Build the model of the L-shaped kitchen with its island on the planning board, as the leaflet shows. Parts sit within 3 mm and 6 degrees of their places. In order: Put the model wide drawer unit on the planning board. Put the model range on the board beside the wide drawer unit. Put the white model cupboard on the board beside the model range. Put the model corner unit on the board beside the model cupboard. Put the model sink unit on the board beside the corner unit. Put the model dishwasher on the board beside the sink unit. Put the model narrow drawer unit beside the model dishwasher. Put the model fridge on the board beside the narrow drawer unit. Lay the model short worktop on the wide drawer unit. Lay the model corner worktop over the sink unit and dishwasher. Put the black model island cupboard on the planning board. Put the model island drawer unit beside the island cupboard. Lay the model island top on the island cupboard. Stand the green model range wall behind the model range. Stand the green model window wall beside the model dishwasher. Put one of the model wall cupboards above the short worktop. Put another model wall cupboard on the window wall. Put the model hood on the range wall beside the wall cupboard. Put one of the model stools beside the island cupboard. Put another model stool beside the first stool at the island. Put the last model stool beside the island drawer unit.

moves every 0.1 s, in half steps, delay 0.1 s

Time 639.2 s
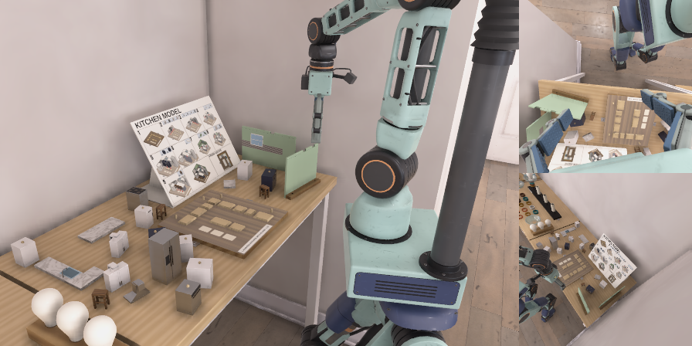C524 R541595532500600500486500401138e577498456

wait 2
R500502500e498492502
Re494484504
Re492476505
Re492472507
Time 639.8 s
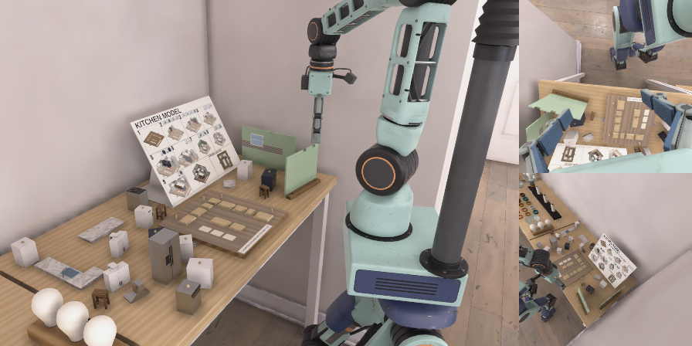C524 R542595532500600499486500401138e576496457

Re489466509
R500502500e485464511
Re483462511
Re483460513
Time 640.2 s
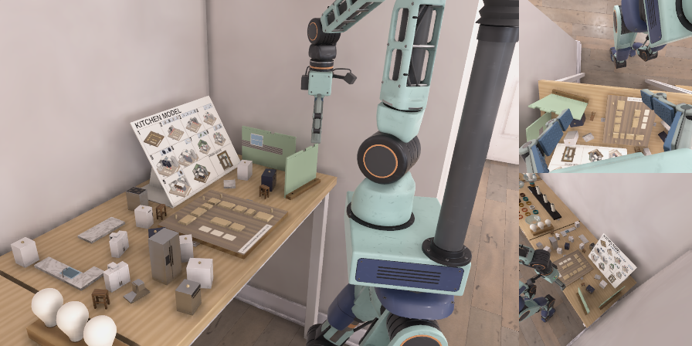C524 R542595532500600499486499401138e574489459

Re481458513
Re479458515
Re481462515
R500500500e483468513
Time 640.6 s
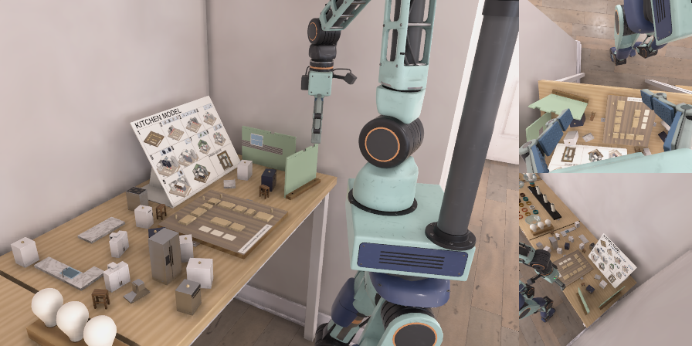C524 R541595532500600499486499401138e569480462

R500498500e485472511
Re487476509
hold
Re496490504
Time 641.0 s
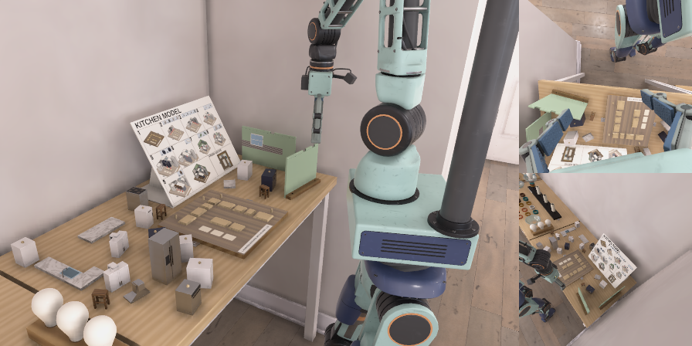C524 R541595532500600499486499401138e566474465

hold
hold
hold
hold
R485498509
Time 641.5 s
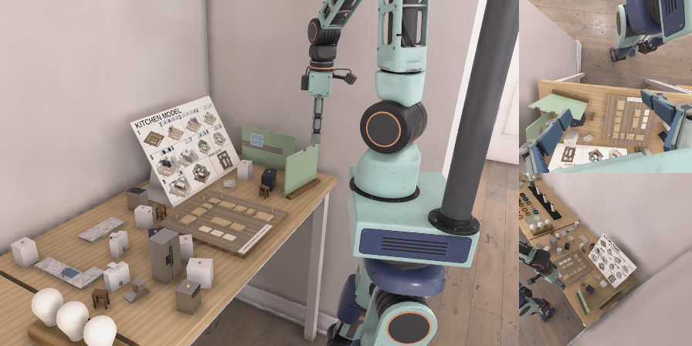C524 R541595532500600500486500401138e565473466

R465498518500502500500
R440500528500508500500
R426504538500512500500
R421520539500514500500
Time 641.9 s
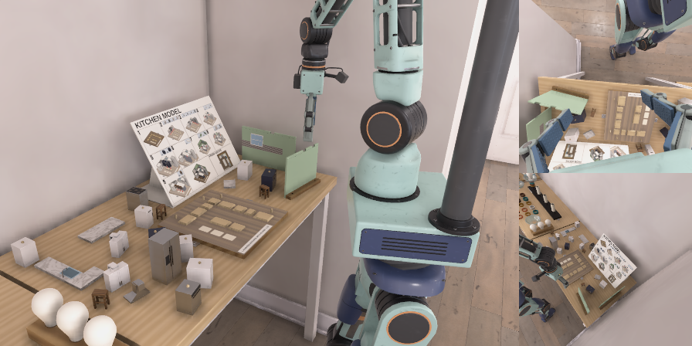C524 R535595535500600500483500401138e560474469

R428540536502514500500
R450556525502512502500
R473562512502508502500e448524531
R492552505
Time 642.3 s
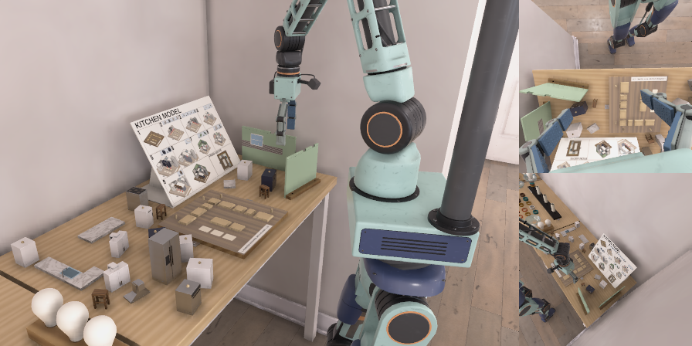C524 R520602543501600499474500404138e545479479

R498534502
R502516500
hold
R500500500500502500500
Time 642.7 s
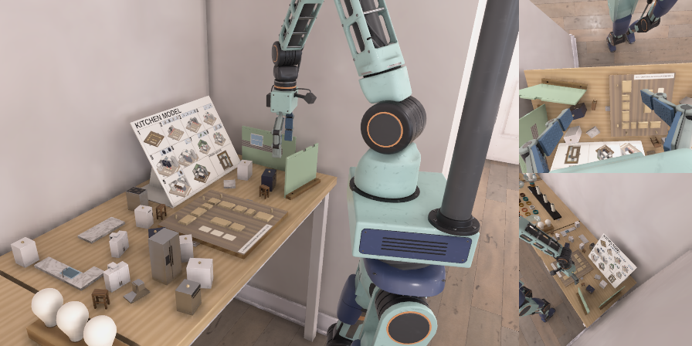C524 R519611543500600500472500404138e540481482

hold
hold
R491500483500500500460
R480500465500498502460
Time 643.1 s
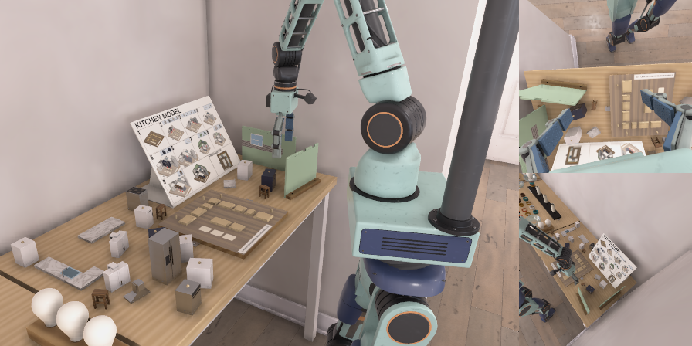C524 R519611543500600500471500404138e540482482

R466498442500498500460
R455500421500498500460
R446500406500494500460
R440500396500492500460
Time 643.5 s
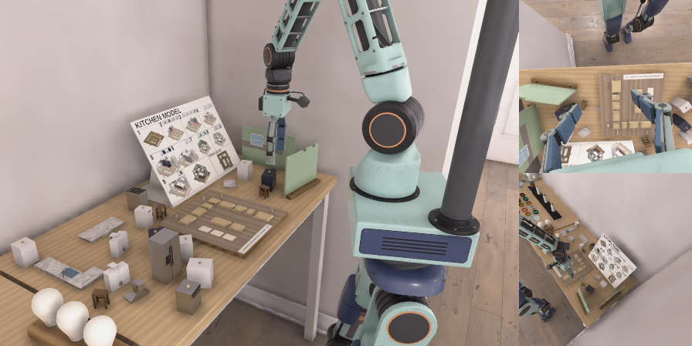C524 R512611532500600500472500404101e541479476

R439498392500492500474
R437498392498492502500
R439500392498490502500
R440502396498490500500
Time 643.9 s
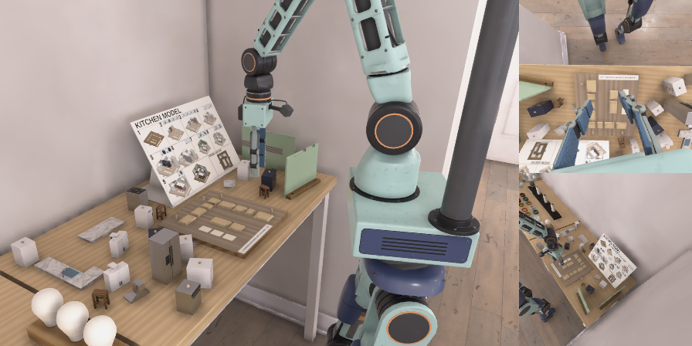C524 R498611509500600501478501402060e542477467

R439504392498492500500
R437508392498492500500
R438514396498492502500
R440520398498490502500
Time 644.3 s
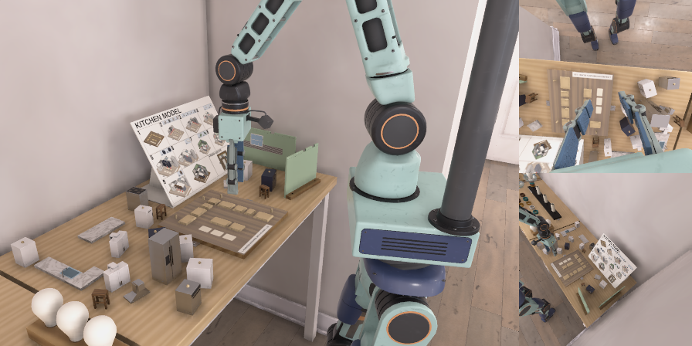C524 R487611488500600501484501401060e539478460

R440534398498490502500
R444548404498492502500
R453566419498494502500
R462580432498494502500
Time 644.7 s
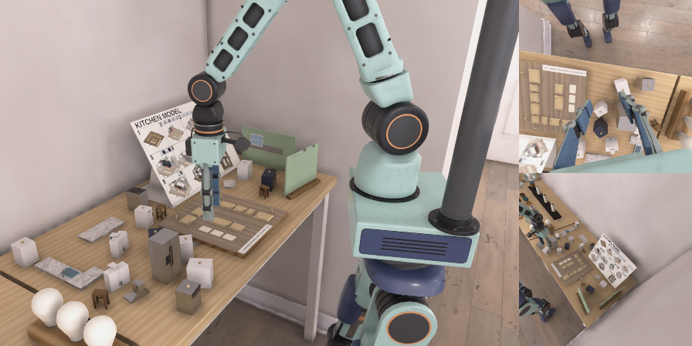C524 R472619464500600501491501400060e528482453

R475582456
R485574479500498502500
R494558494
R498536500
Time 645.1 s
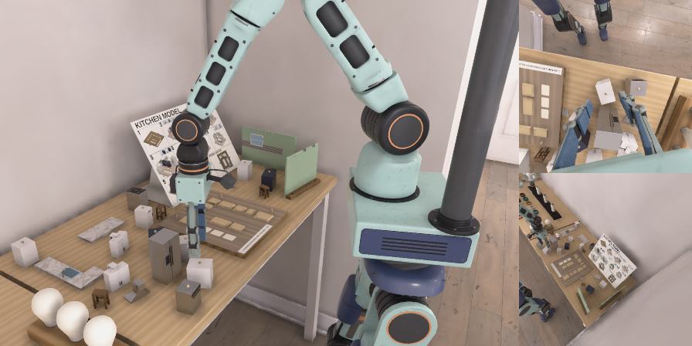C524 R466636453500600501494501400060e513492448

R500518502
R500504502498500500500
hold
hold
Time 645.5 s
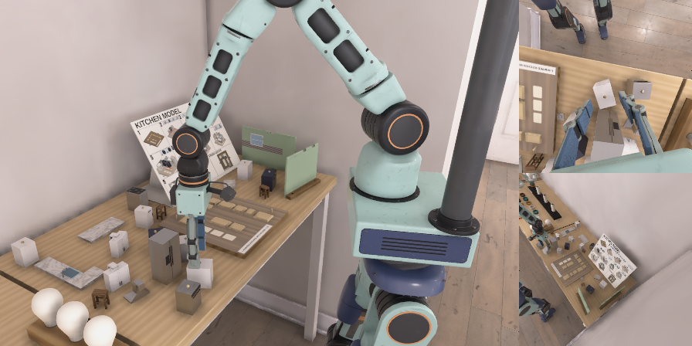C524 R466641453500600500495500400060e510495448

R504508500
R508520500500498500500
R506530500
R502536500
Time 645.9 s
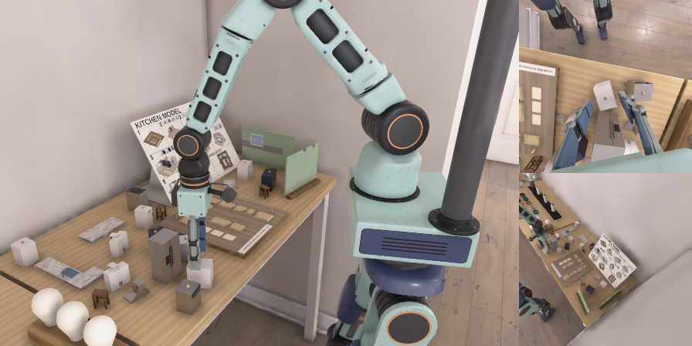C524 R466643453500600500495500400060e509496449

R500530500
R500522500
R500514500
R500508500
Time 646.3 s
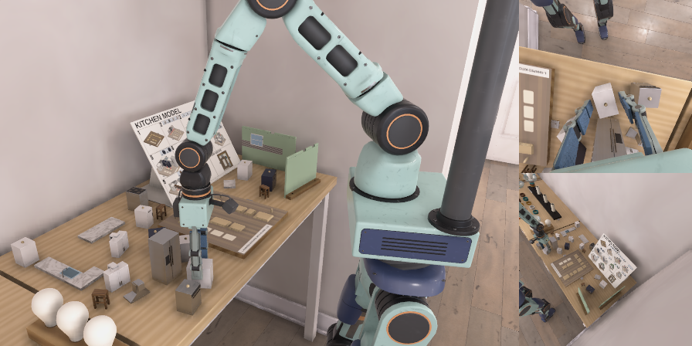C524 R467649453500600500496500400060e505500449

hold
hold
R500500500500500500475
hold
hold
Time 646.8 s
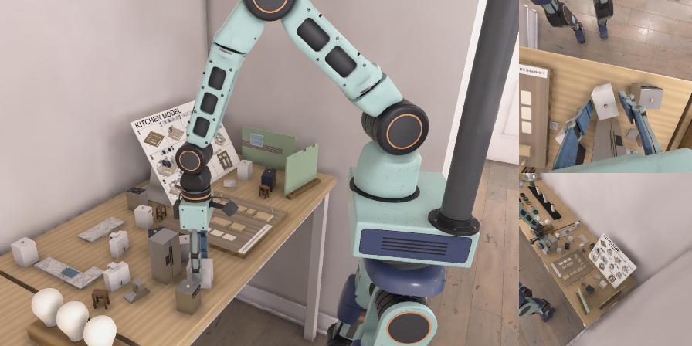C524 R467650453500600500496500400060e504501449

hold
hold
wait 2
R500500500500500500493
R500500500500500500504
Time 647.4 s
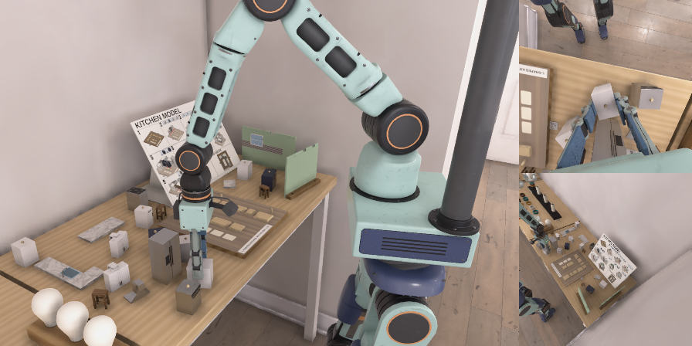C524 R467650453500600500496500400039e504501449

hold
hold
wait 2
R500482500
R502462504500502500500
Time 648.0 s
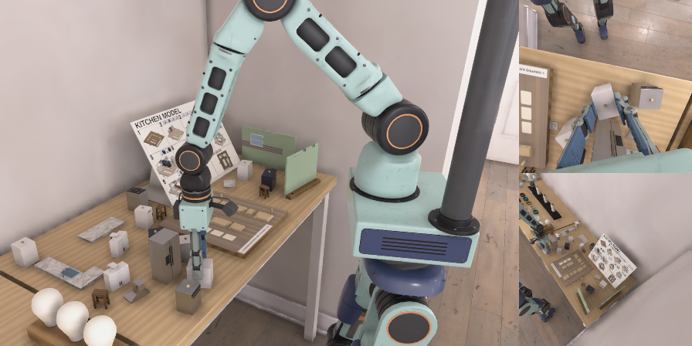C524 R467650453500600500496500400039e504501449

R503442516502510500500e539462492
R506432530500522500500e546458497
R511436551500540500500e544462507
R516448571500558498500e535472514
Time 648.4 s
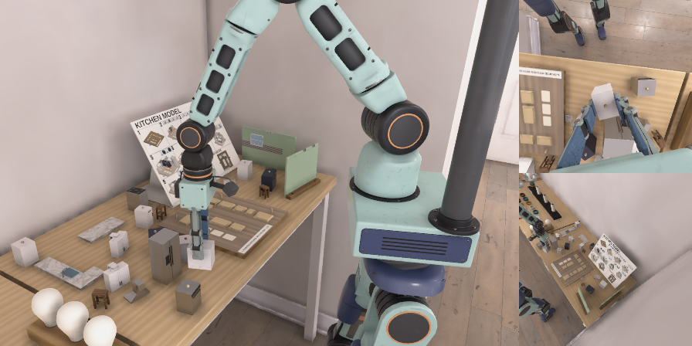C524 R468637458499600500484500401039e512494449

R513464583500570498500
R509476585500572500500
R503484588502574500500
R496490590502574500500
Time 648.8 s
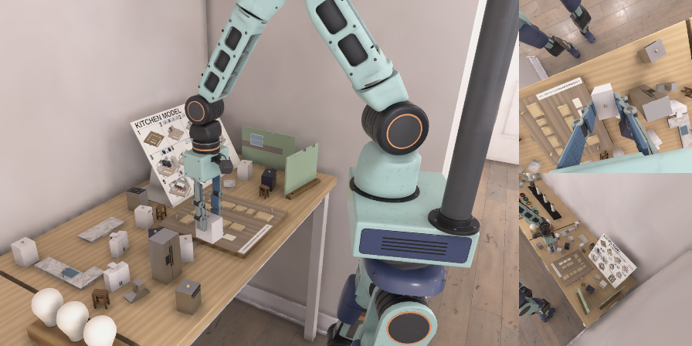C524 R470630476500600500437500423039e517489453

R488496591500576500500
R481498587500574500500
R469502582502574500500
R459504580502574500500
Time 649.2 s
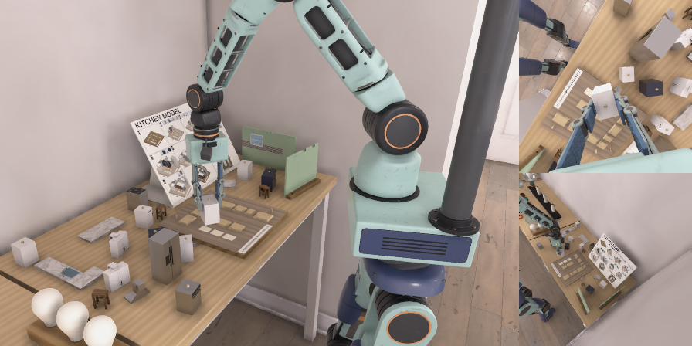C524 R467629495500600500405500469039e513492457

R451508575502574500500
R448512569500572502500
R446520563500566502500
R448526557502554502500
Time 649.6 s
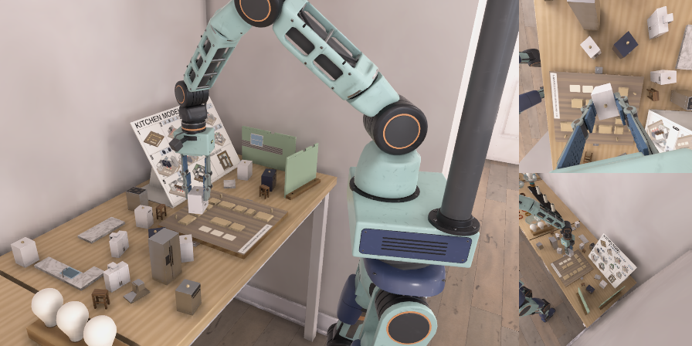C524 R456631511500600500403501524039e502503460

R457536545502538502500
R466544532502522502500
R481542519500510502500
R492534507500504502500
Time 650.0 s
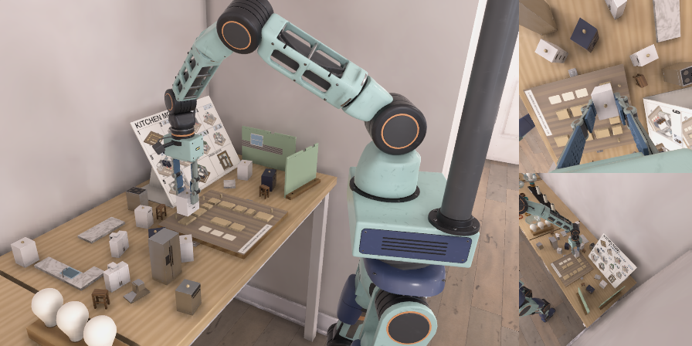C524 R448639520501600500412500548039e493516465

R498516500
hold
R502500500
hold
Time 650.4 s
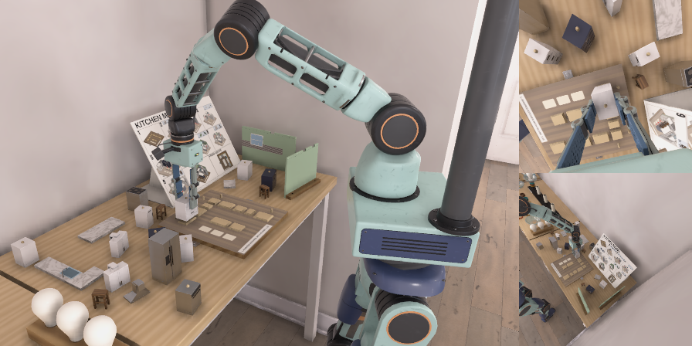C524 R447643520500600500413500549039e492519467

hold
hold
R498506498
R498512496500498498500
R500516498
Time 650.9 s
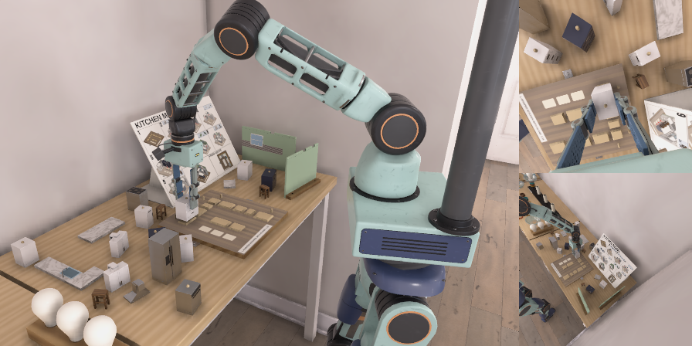C524 R447643520500600500413500549039e491519467

R500516500500500500500
R500512500
R500508500
R502506500
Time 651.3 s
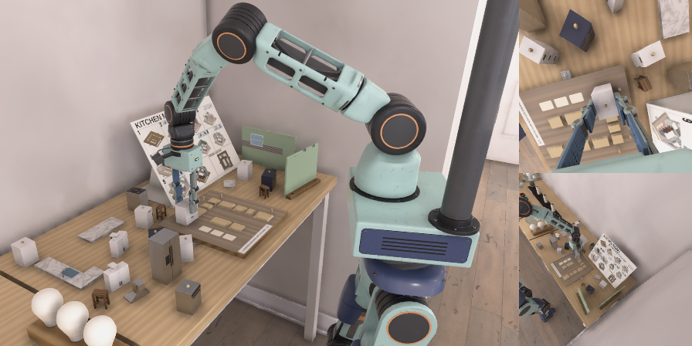C524 R447646520500600500413500548039e490521467

hold
hold
R500504500500500500515
hold
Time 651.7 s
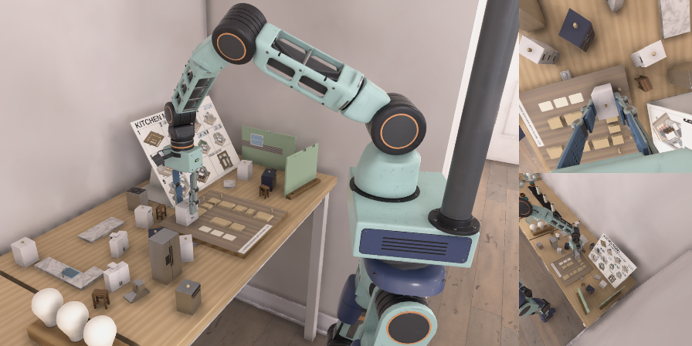C524 R447647520500600500413500548039e490521467

hold
hold
hold
hold
R500480500
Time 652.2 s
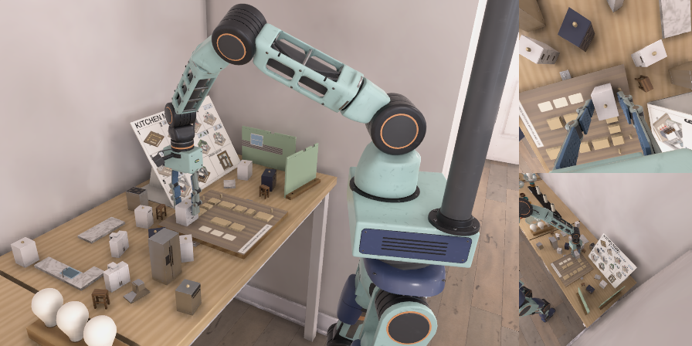C524 R447647520500600500413500549054e490521467

R500460500
R500450500500494500500
R500448502500486498500
R500452506500470500500
